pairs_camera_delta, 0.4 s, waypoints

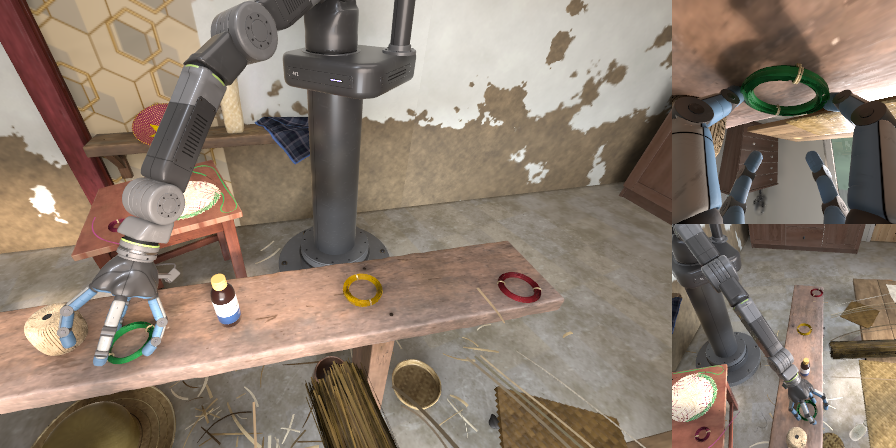R -386 200 538, -28 96 -5, 44 8 -89, 101, tips 0 -66 147, 61 5 147, 0 51 147, -51 0 147. Camera 535, 1 -79 -61

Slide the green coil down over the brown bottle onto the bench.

position x=+5 y=-12 z=-9 rotation rx=-0.2 ry=+0.0 rz=-0.2 grip=-27 thumb thumb_x=+0 thumb_y=+13 thumb_z=-1 index index_x=-16 index_y=-11 index_z=-1 middle middle_x=+0 middle_y=-9 middle_z=-2 ring ring_x=+9 ring_y=+0 ring_z=-2
